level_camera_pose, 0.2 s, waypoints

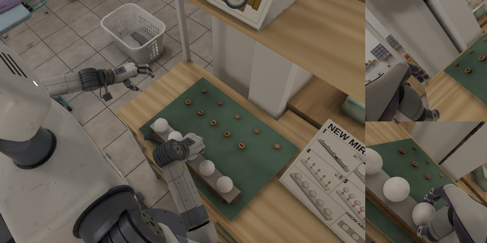R -80 947 440, 0 100 0, 60 0 80, 45, tips 14 16 124, 24 76 125, 6 76 125, -10 43 56, -22 42 51. L -264 886 740, 41 88 23, -77 47 -43, 71, tips 15 -4 124, 23 -90 125, 6 -90 125, -10 -40 66, -21 -39 60. Base. Camera 1022, -10 85 52, 99 12 0
R480737360500600500560500580045t500500500i500500500m500500500r500500500l500500500 L434722435541588523423547457071t500500500i500500500m500500500r500500500l500500500 B500500500

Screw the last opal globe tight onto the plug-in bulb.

R480736360500600500575500566030t504536490i498482496m500484496 Lt500501500
